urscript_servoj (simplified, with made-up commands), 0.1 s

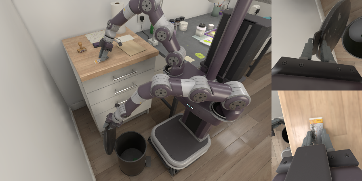R joints 54 33 -11 107 -140 -39 98, 415 -521 893, 50 0 -87, -1 -100 0, 29. L joints -37 81 -4 70 24 -2 67, 561 -187 606, 47 -33 -82, -67 47 -58, 26. Torso joints 544. Camera 651 356 1455, -35 -61 -71, -86 51 -1
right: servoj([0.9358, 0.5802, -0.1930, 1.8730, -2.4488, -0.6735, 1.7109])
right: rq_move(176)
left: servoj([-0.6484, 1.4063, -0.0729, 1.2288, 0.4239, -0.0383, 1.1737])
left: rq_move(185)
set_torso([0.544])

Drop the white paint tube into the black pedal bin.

right: servoj([0.9363, 0.5650, -0.2044, 1.8598, -2.4786, -0.7044, 1.7491])
right: rq_move(222)
left: servoj([-0.6494, 1.4153, -0.0753, 1.2182, 0.4245, -0.0415, 1.1725])
left: rq_move(192)
